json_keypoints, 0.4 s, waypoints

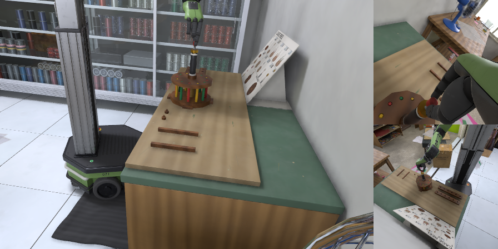R 401 -487 992, 2 -2 -100, -8 -100 2, 4, tips 15 33 124, 16 59 126, 7 45 63, -10 43 56. Base. Camera 158 -1441 1169, 21 85 -48, 98 -20 7
{"arm": {"points": [399.0, -485.2, 1111.8, 402.0, -475.1, 991.7, 400.0, -499.3, 992.0], "thumb": [15.4, 33.0, 124.0], "index": [15.6, 59.2, 125.8], "middle": [6.5, 45.5, 62.6], "ring": [-9.9, 43.2, 55.5]}, "base": [0.0, 0.0, 0.000]}

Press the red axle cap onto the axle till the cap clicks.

{"arm": {"points": [398.9, -486.0, 1107.5, 401.6, -477.4, 987.4, 399.9, -497.4, 987.6], "thumb": [16.2, 42.1, 121.3], "index": [16.7, 51.4, 123.5], "middle": [6.5, 45.4, 62.5], "ring": [-9.8, 42.4, 56.0]}}
